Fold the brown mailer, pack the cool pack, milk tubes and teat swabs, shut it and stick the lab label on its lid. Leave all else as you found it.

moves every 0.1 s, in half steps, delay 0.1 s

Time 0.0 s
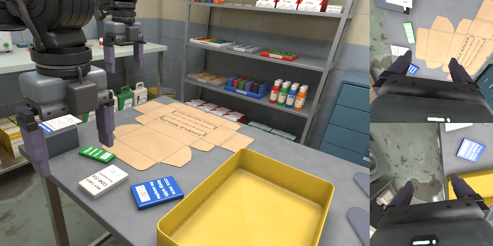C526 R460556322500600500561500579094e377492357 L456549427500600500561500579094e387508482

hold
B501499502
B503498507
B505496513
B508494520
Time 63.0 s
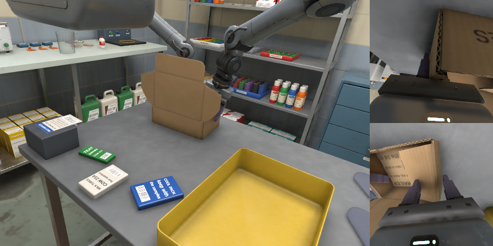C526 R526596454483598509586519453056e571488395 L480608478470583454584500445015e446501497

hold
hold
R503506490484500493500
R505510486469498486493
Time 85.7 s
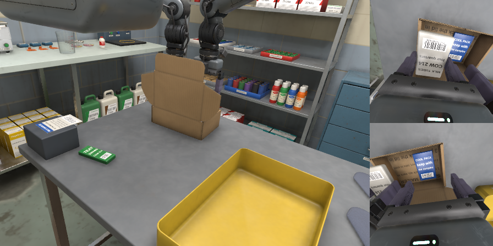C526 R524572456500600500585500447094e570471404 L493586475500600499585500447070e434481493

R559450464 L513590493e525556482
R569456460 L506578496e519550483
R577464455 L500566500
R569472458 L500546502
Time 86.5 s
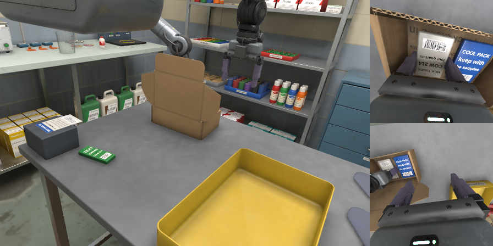C526 R548557442500600500585501447094e582461383 L496611474500600499585500447070e439495487

L498500500
hold
hold
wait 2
L500474500
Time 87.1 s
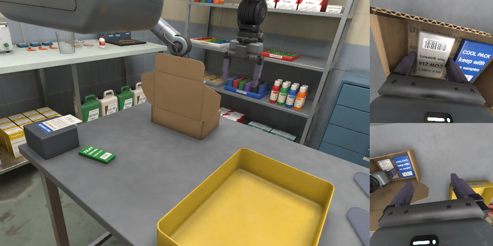C526 R548557442500600500585500447094e582461383 L496611474500600499585500447077e439495487

L500444500
R500500500 L500418502
L498404502500500500517
L492396505
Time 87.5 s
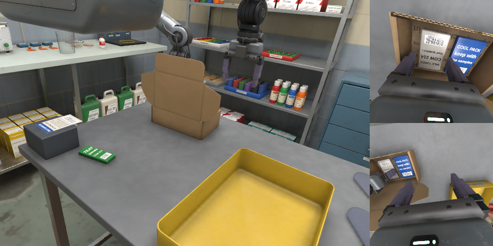C526 R548557442500600500585500447094e582461383 L496600474500600500585500447077e437489490

L481394513
Re500502500 L456394527e444424522
L433398542
L416412553
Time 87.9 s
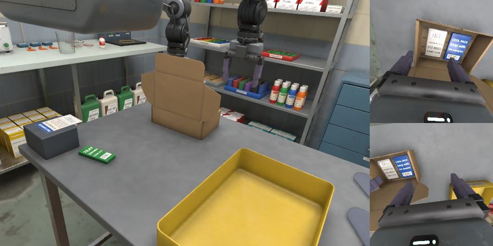C526 R548557442500600500585500447094e582461383 L489574478501600500585500447094e423469496

L408428556
L406446556
L412462552
L446480532
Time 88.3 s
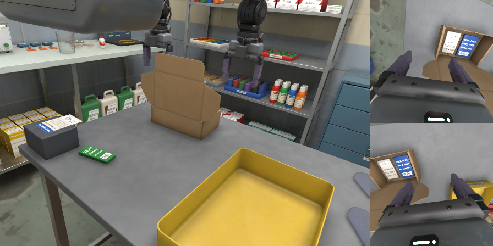C526 R548557442499600500585501447094e582461383 L470559491501600500585499447094e399462498

hold
hold
hold
B499500500
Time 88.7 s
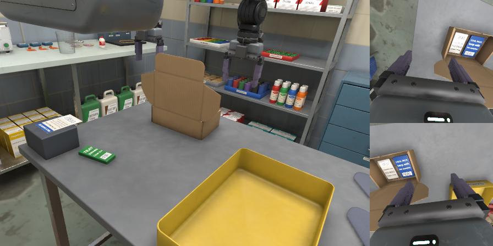C526 R548557442500600500585500447094e582461383 L465558493500600499585499447094e397461498

B491500500
B478500500
B463501501
B452501501
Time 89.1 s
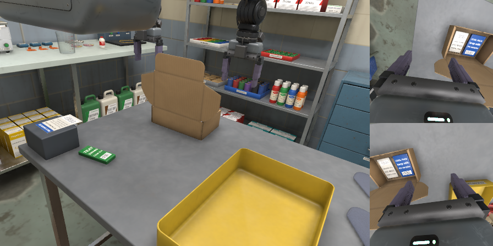C526 R545557437500600500585500447094e577461376 L462557489500600500585500447094e392462491

B445501501
B444501501
L500500500 B447501501
B455501500
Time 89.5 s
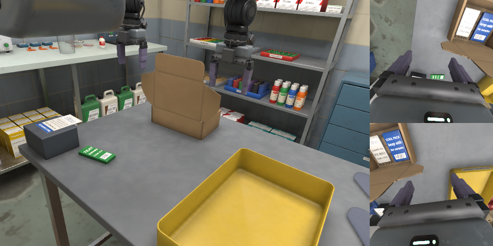C526 R531558417500600500585500447094e564461356 L448558468500600499585500448094e379462471

B467501500
B483500500
hold
hold
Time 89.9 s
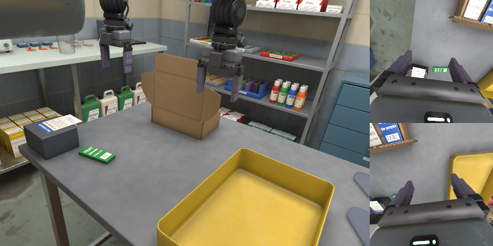C526 R524558406499600500585500447094e559461348 L441558458500600499585500448094e374462463

hold
hold
hold
hold
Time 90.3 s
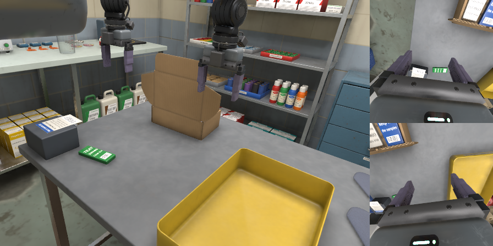C526 R525557407500600500585500447094e559461348 L442558459500600500585500448094e374462463

L498512474500476500477
L496526444500452500500
L495532429500442500500
L495532431500440500500
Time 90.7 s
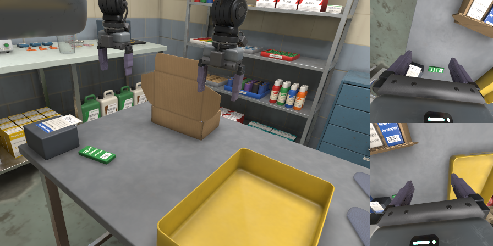C526 R525557407500600500585500447094e559461348 L441561451500600500595500469094e375466464

L494532433500440500500
L495536429500438500500e526530502
L494546411500426500500e536536502
L493558395498412500500e552554497
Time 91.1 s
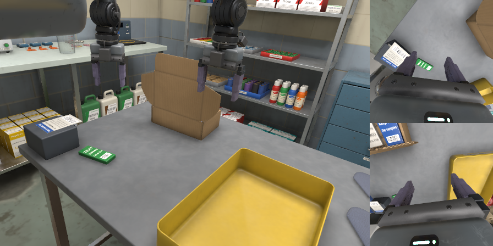C526 R525557407500600500585500447094e559461348 L440569436500600501599500516071e380473464

L493566391498410500500
L493568397500414500500
L492568407500418500500
L494570415500426500500
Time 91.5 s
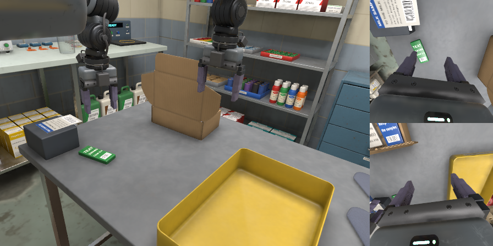C526 R525557407500600500585500447094e559461348 L438583412500600500569500573071e393489462

L494572441500446500500
L498572468500470500500e515556481
L499570488500486500500e503542486
L500562498
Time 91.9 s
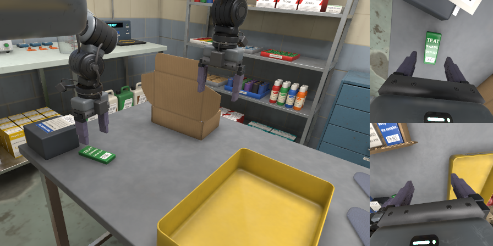C526 R525557407500600500585500447094e559461348 L437599401500600500540500592071e399503457

L500538500
L498514500
hold
hold
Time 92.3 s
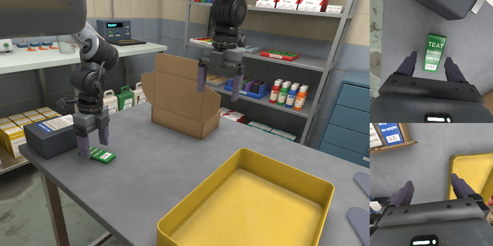C526 R525557407500600500585500447094e559461348 L437606401500600500539500592071e398506456

hold
hold
L502498502
hold
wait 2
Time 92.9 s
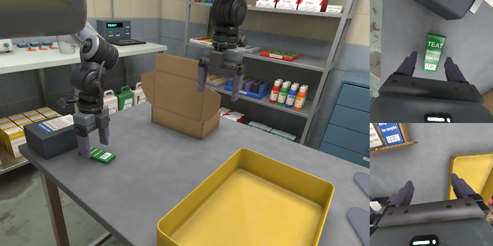C526 R525557407500600500585500447094e559461348 L437606401500600500539500592071e398506456

L502502500500500500492
L504506502500498500500
L506508504
L504508502500498500500
L502510500
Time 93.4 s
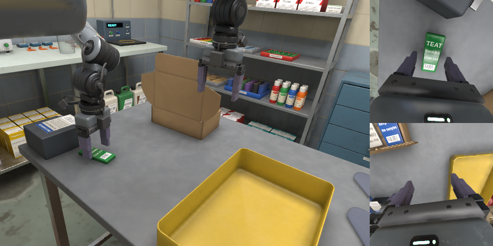C526 R525557407500600500585500447094e559461348 L438607402500600500538500593063e398506456

L502512500
L502510500
L500510500
L500512500
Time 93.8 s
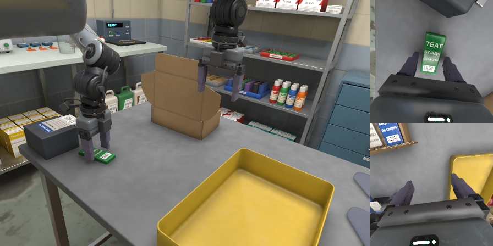C526 R525557407500600500585500447094e559461348 L438610402500600500538500593063e398508455

L500510500
L500506500
hold
hold
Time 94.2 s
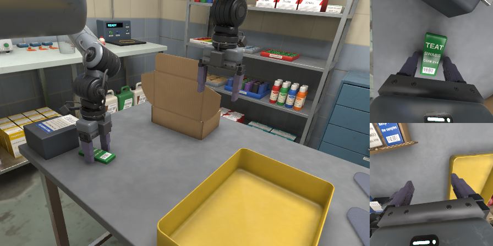C526 R525557407500600500585500447094e559461348 L438611402500600500538500593063e398509455

L500500500500500500477
hold
hold
hold
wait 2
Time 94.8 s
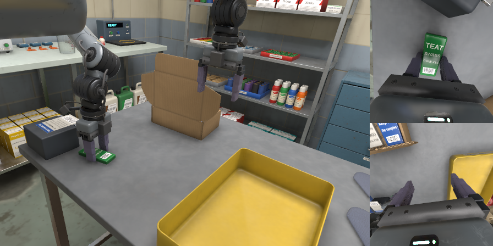C526 R525557407500600500585500447094e559461348 L438611402500600500538500593044e398509455

hold
L500500500500500500495
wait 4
R502500502
hold
R500500500
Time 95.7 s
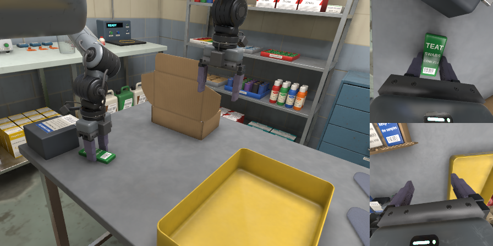C526 R525557407500600500585500447094e559461348 L438611402500600500538500593044e398509455

hold
hold
L500474500
L500446500
L500426506500504500500e505454516
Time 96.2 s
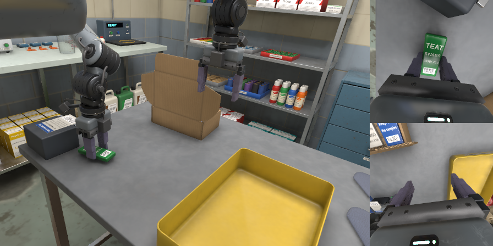C526 R525557407500600500585500447094e559461348 L438607402500600500538500593044e398508455

L501416514500512500500e503440520
L503410542500536502500e486426525
L503410570500562502500e464412528
L504412590500580502500e444406528
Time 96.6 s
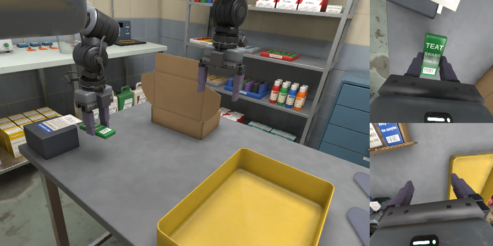C526 R525558407500600500585500447094e559461348 L439589408500600500555500583044e397495460

L507416601500590500500e441404518
L509424607500594500500e449394509
L509430611500594500500e452408501
L508446597500584500500e460438497
